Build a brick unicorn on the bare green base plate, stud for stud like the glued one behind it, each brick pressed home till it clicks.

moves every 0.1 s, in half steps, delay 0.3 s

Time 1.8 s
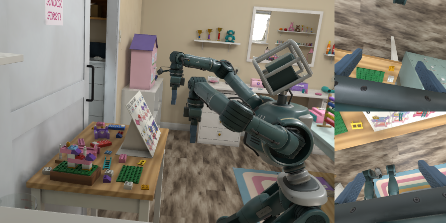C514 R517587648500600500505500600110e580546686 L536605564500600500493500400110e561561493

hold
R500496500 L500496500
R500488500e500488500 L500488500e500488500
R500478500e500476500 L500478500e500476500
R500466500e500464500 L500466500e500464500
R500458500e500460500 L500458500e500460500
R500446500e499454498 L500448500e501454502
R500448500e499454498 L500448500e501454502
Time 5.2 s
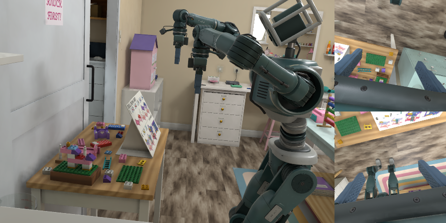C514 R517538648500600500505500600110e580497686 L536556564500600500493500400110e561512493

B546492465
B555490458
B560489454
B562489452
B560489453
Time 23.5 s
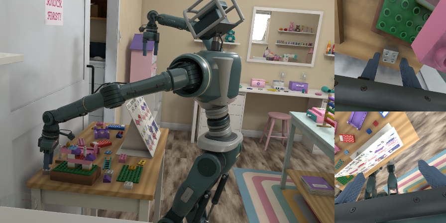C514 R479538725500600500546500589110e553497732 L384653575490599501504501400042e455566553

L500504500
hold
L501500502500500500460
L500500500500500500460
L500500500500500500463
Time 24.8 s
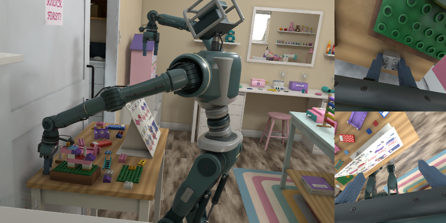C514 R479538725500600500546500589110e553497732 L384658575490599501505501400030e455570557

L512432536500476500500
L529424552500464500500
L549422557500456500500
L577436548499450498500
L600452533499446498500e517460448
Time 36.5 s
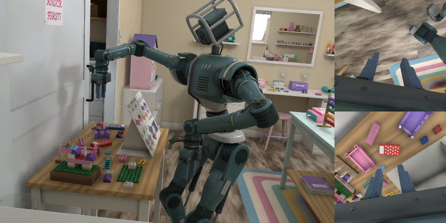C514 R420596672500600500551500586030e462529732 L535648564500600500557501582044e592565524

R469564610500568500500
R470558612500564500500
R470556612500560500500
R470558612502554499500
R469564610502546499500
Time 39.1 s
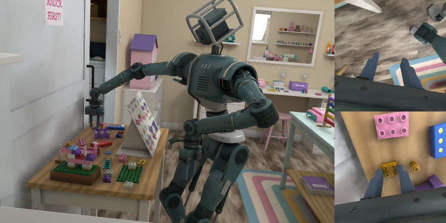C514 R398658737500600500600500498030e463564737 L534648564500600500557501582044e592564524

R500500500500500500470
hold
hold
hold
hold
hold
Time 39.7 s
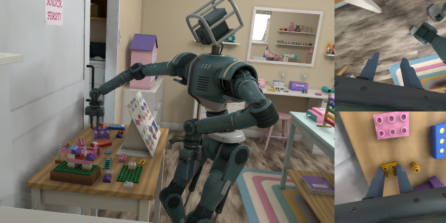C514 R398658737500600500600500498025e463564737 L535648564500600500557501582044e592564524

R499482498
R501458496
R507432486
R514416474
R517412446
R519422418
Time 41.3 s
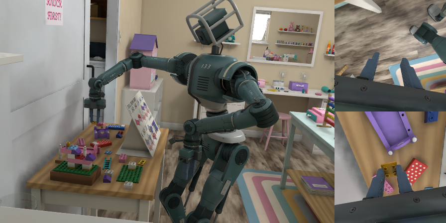C514 R411633683500600500600500497024e459547734 L535648564500600500557501582044e592564524

R555500382
R555500380
R557500381
R557500381e493498405
R562500384
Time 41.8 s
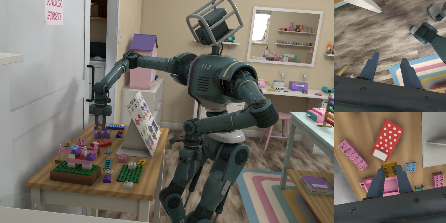C514 R425633652500600501600500496024e453546716 L534648564500600500557501582044e592565524

R567498387
R575498393
R580500398498502501500
R585502400
R588506402
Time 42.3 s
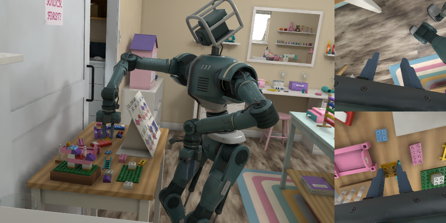C514 R442633622500600501600500496024e452546691 L535648564500600500557501582044e592565524

R584516403500500500500
R576528405
R560538415
R543544430
R528540449
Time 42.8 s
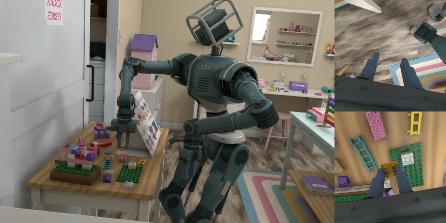C514 R464636596500600501600500495024e458550667 L535648564500600500557501582044e592565524

R516530467
R506516484
hold
R500500500
hold
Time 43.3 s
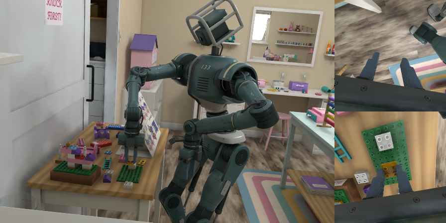C514 R473645582500600500600500495024e469559651 L535648564500600500557501582044e592565524

R500502500
R498510494
R499520490
R499530490
R500536494500498500500
R499534498
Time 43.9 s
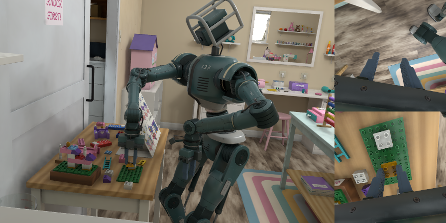C514 R473647581500600500600500495024e470561650 L535648564500600500557501582044e592565524

R499524498
R499512498
R500506500
R501504502
R501504502
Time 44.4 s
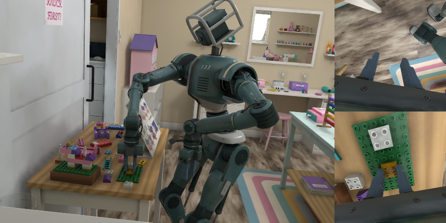C514 R473654579500600500600500496024e474567647 L535648564500600500557501582044e592565524

R500506500
R500508500
R500510500
R502516501
R502522501
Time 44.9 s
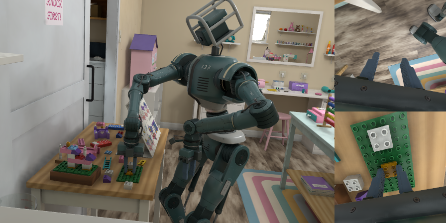C514 R473655579500600500600500496024e474568647 L535648564500600500557501582044e592565524

R503526503
R503528503
hold
hold
R502514501e506500498
R500502500
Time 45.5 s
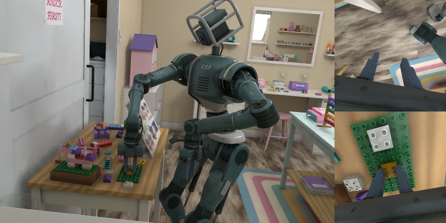C514 R473655579500600500600500496025e474568647 L535648565499600499557501582044e592565524

R500496500500500500500
R500492500
hold
hold
hold
hold
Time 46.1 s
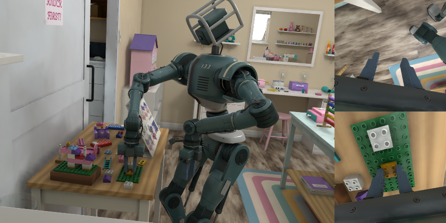C514 R473655579500600500600500496024e474566647 L535648564500600500557500582044e592565524

R501502498502500499500
R501504498
R502506499
R500506500
R500506500
R500510500
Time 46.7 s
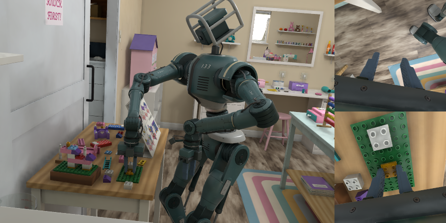C514 R473655579500600501600500496024e475567647 L535648564500600500557501582044e592564524

R501514502
R502518501499500498500
R503522503
R503518503
hold
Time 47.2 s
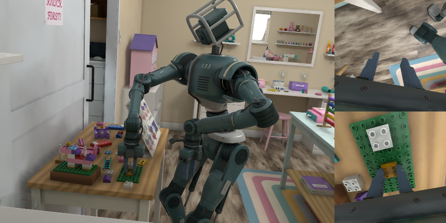C514 R473656579500600500600500496024e475567646 L535648565499600500557501582044e592564524

hold
R501510502
R500502500500500500500
R500500500
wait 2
R500500500500500500514
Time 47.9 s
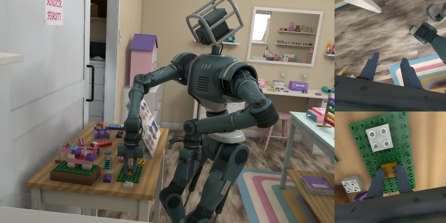C514 R473656579500600500600500496024e475568647 L535648564500600500557501582044e592564524

hold
hold
hold
R500498500 L500500500500500500497
R500482500
R498462501 L498500501
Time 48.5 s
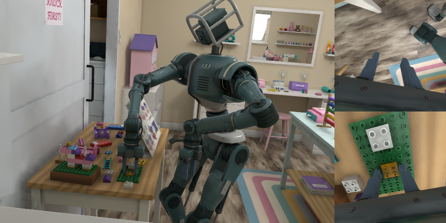C514 R473656579500600500600500496038e475568647 L534648564500600500557501582044e592564524

R490442509500498500500 L487490497500496500500
R481432522 L469480494500494500500
R459432546500494500500 L445476490500488500500
R440444568500492500503 L424478487500482500500
R425464584499490498500 L402484483500474500500
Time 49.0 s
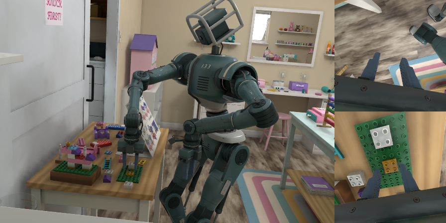C514 R473649580500600500600500497038e472563648 L534647564500600500556500583041e591564524

R421480592501488498500 L389492478500470500500
R420490594502488499500 L382498476500466500500
R420496594500488500500 L380502478500464500500
R420500594500488500500 L383508480500466500500
R419500592500486500500e481490576 L387514479500470500500e410514537
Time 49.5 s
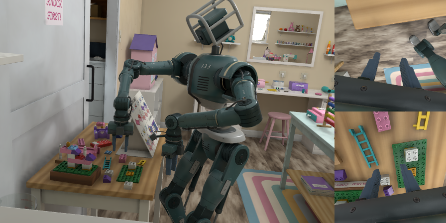C514 R457637597500600500600500504041e459552667 L513642560500600500540500591041e576566525

R419500592502486499500 L402520481501476502500e421512538
R419500592502486499500 L421522484501482502500
R422506594500488500500 L445522488500490500500
R422510594500488500500 L462518491498496501500
R421516592500488500500 L480510495
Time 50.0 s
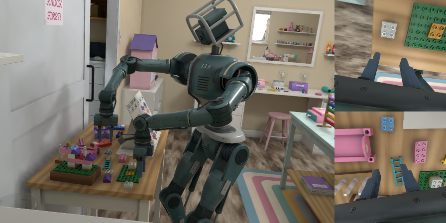C514 R436636622500600500599500516041e452549688 L483645555501600501513499599041e552570533

R421520592500488500500
R422528589500488500500
R427532584500490500500
R439534572501492502500
R450532559502494501500
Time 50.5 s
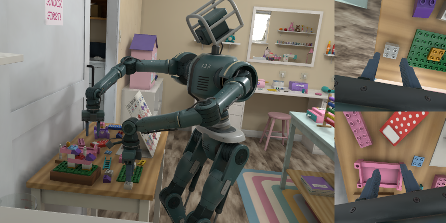C514 R415639646501600499596500527041e452553704 L474648553501600501508499600041e545572538

R462526543
R474518528500498500500
R487510514
hold
hold
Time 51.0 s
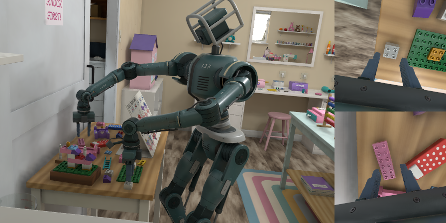C514 R399647663501600500594499533041e453560706 L474648553500600501508499600041e545572538

hold
L496514501500498500495
L492528502
L495536503
L498536501
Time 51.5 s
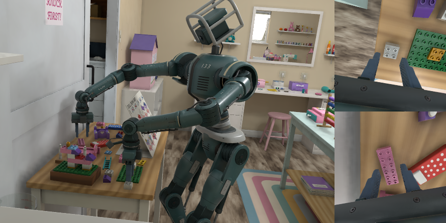C514 R398648665500600500594500534041e453562705 L474648553500600501508499600041e545572538

L498532501
L500524500
L500514500
hold
hold
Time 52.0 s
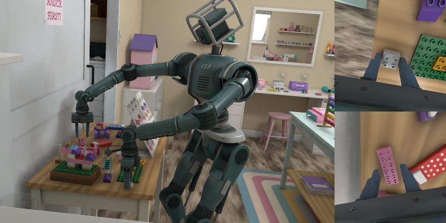C514 R398648665500600500594500534041e453562705 L473657554500600501507499600036e543576541

L500498500500500500464
hold
hold
hold
hold
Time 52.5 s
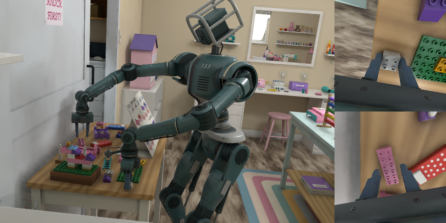C514 R398648665500600500594500533041e453562705 L473658554500600501507499600031e542577542

hold
L501482502
L501460502
L498436509500498500500
L500424523
L499432556499496498500
L498454585499496498500
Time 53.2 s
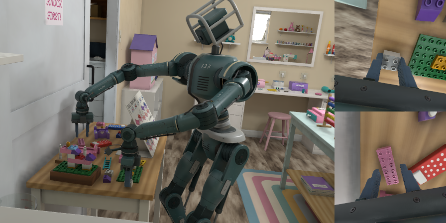C514 R398648665500600500594500533041e453562705 L473654554500600501507499600030e543575540

L497486596499496498500
L498508585
L502522562
L500520539
L499512519
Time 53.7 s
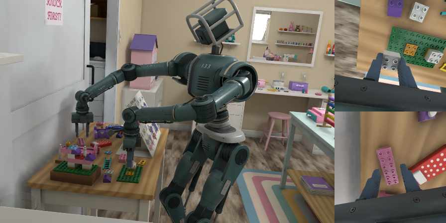C514 R398648665500600500594500533041e453562705 L472640569501600500504500600030e540570541

hold
hold
hold
L497510505
L494522510
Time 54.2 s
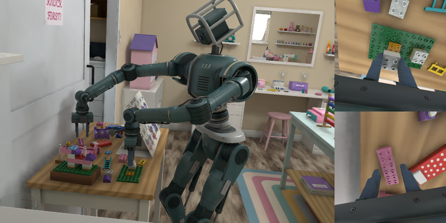C514 R398648665500600500594500534041e453562705 L473644579501600500504500600030e537572544

L495532512
L496536509501502502500
L497532505
L499524502
L500512500
hold
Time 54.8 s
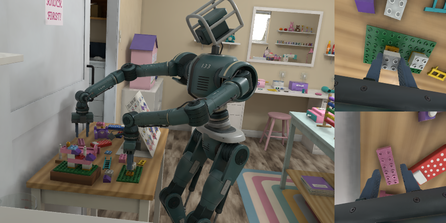C514 R398648665500600500594500533041e453562705 L472650581501600501504499600030e536575547

L500502500
L499504498
L500506500
L500508500
L500510500
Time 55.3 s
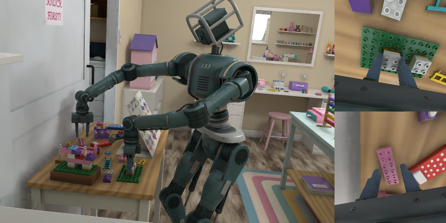C514 R398648665500600500594500533041e453562705 L472653581501600501505499600030e536577548

L502516499
L502520499
L504522501499500498500
L504522501
hold
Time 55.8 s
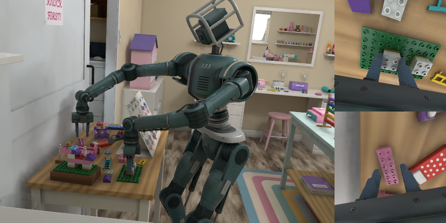C514 R398648665500600500594500533041e453562705 L472654581500600501505499600030e536578548

hold
L502512499
L502504499500500500500
L502502499
hold
hold
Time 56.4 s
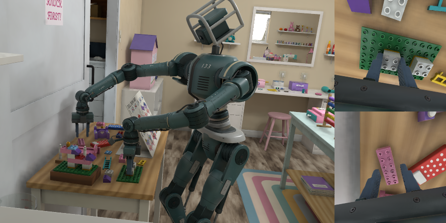C514 R398648665500600500594500534041e453562705 L471655581501600501505499600030e536578548

hold
L500500500500500500514
hold
hold
hold
L499498498
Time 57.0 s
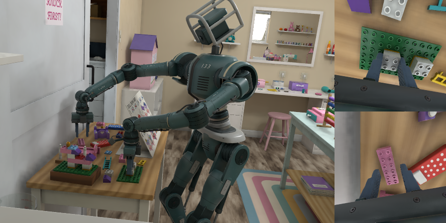C514 R398648665500600500594500533041e453562705 L472655581500600501505499600031e536578548

L499482498
L500462500
L501438498
L506420492
L514402484
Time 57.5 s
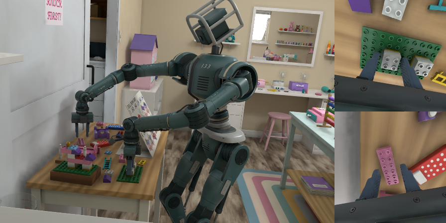C514 R398648665500600500594500533041e453562705 L472654581500600501505499600044e536577547

L522394475500500500497
L537400459e541444454
L553416442
L570440427
L578462419
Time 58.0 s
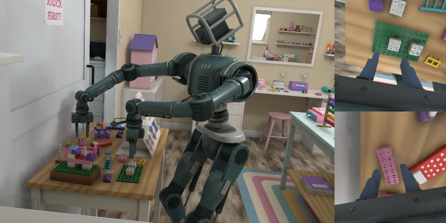C514 R398648665500600500594500533041e453562705 L475632578500600500505500600044e540567540

L582482412
L584494411
L584504411
L584508413
L582512414
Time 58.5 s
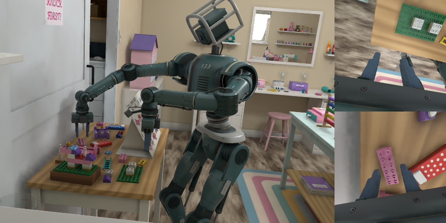C514 R398648665500600500594500533041e453562705 L492617559500600500505500600041e561558527

L579516417
L570522427
L557524441
L540520456
L527514470
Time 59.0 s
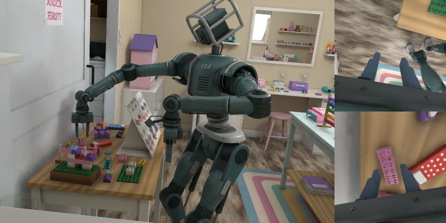C514 R398648665500600500594500533041e453562705 L513620536500600500505500600041e588557523

L513508486
hold
hold
hold
R498512494
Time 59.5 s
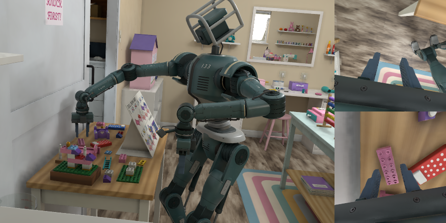C514 R398648665500600500594500533041e453562705 L523624525500600500505500600041e598556524

R497526488
R497536488
R498538492
R499534496
R500524500
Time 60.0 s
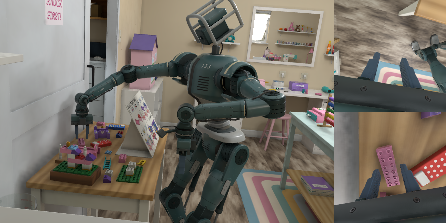C514 R397652663501600500594499534041e453564703 L523624526500600500505500600041e598556524

R500512500
hold
hold
R498500501500500500460
R498500501500500500460
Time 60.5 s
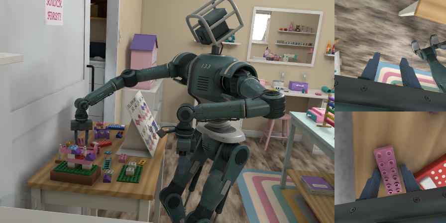C514 R397658663501600500594500533041e454569699 L523624526500600500505500600041e598556524

R500500500500500500460
hold
hold
hold
R502482499
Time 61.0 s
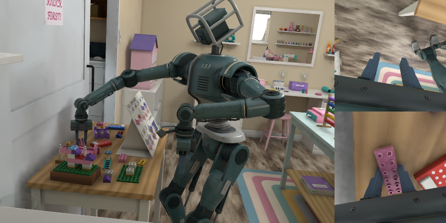C514 R397658663501600500594500534031e454569698 L523624526500600500505500600041e598556524

R505460495500502500500
R514438484500504500500
R529426469500506500500e491438529
R549422450500508500500e494432524
R567430434499510498500e494442508
R580450420499512498500 Le498490499
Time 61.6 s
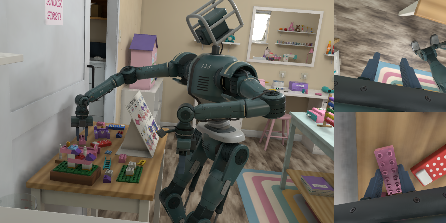C514 R399651661500600500595500532030e453564702 L523624526500600500505500600041e598556524

R586470413499512498500
R589484408500514500500
R590494410500514500500
R590498410500514500500
R590500410500514500500
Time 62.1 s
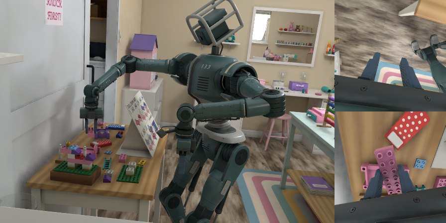C514 R416636644500600499597500523030e452550703 L523624526500600500505500600041e598555523

R591502407499514498500
R591506407499514498500
R590512410500514500500
R588518412500514500500
R586526413498512501500e530516413
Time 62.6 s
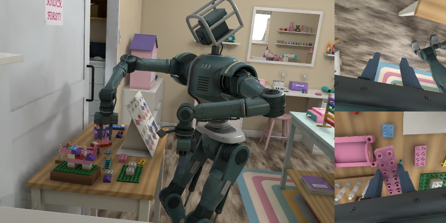C514 R440635620500600500599500511030e452548688 L523624526500600500505500600041e597555523

R583532416498510501500
R573536426498508501500
R561536440500506500500
R542528458500504500500
R528520472
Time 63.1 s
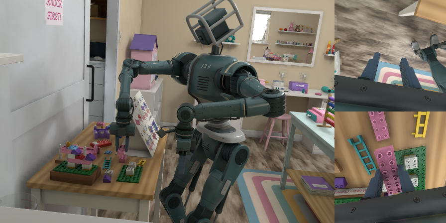C514 R463640598500600500600500500030e459552665 L523624526500600500505500600041e597555523

R513512486
hold
R500500500
hold
hold
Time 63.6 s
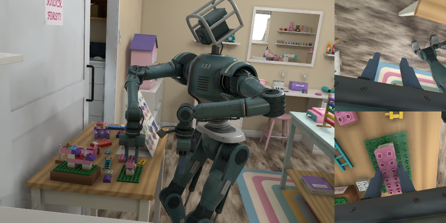C514 R474647587500600500600500497030e466559655 L523624526500600500505500600041e597555523

R501504502
R501510502
R501512502
R500508500
R500506500
R500508500
